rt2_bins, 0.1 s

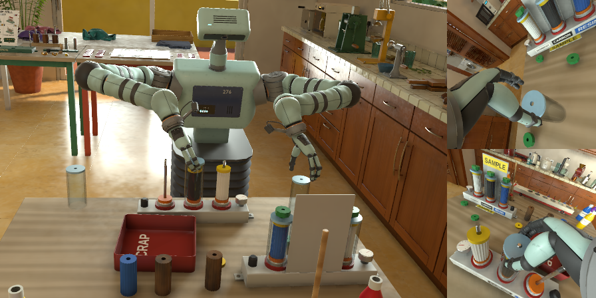R 578 -112 980, 0 47 -88, 100 -2 -2, 48, tips 13 8 104, 20 68 105, 5 69 105. L 573 215 950, 0 0 -100, -81 -59 0, 70, tips 13 2 105, 20 -81 106, 6 -80 106. Base. Camera 1814 -223 1518, -92 14 -37, 13 99 7

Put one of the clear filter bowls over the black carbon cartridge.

0 128 128 126 128 128 128 149 128 128 128 128 128 128 128 128 128 128 128 128 128 128 128 33 128 128 128 128 128 128 128 128 128 128 128 128
